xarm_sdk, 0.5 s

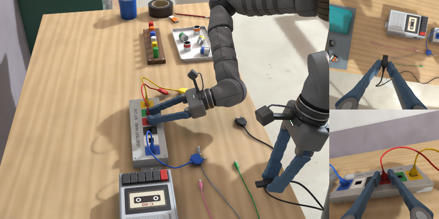R 590 -238 53, 96 -10 -25, -10 -99 0, 23. L 430 275 236, 29 -3 -96, -11 -99 0, 18. Camera 751 861 883, -15 -80 -59, -98 21 -4
right.set_servo_cartesian([589.6, -238.4, 52.7, -179.5, -75.5, -6.5])
right.set_gripper_position(158)
left.set_servo_cartesian([430.0, 274.9, 236.4, -179.8, -16.9, -6.2])
left.set_gripper_position(126)

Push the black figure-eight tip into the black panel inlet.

right.set_servo_cartesian([581.4, -237.4, 56.4, -178.7, -75.1, -7.3])
right.set_gripper_position(219)
left.set_servo_cartesian([435.0, 261.3, 233.5, -180.0, -16.3, -11.2])
left.set_gripper_position(0)
